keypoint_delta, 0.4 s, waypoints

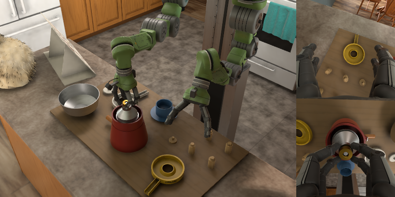R -101 835 1018, 0 100 1, -72 -1 70, 23, tips 19 -19 147, 18 19 147, -18 19 146, -18 -19 147. L 132 811 843, -29 77 -57, -89 0 45, 126, tips 18 74 147, 18 -75 146, -18 -75 146, -18 74 146. Base. Camera 1057, -1 63 78, 100 1 0

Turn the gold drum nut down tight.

R500499501497500526504501474t500510500i500492500m500493500r500509500 L500500500t500499500i500500500m500500500r500500500 B500500500
